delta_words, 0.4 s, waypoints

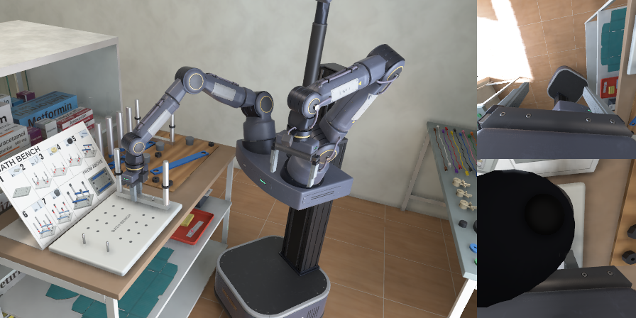R -322 854 1231, 0 100 0, 33 0 94, 24. L 199 553 956, 0 100 0, -83 0 56, 110. Base. Camera 1618, 4 47 88, 100 -8 0

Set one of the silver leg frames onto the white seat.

R down 5 tipaway 0 close 24 L right 0 B500500500
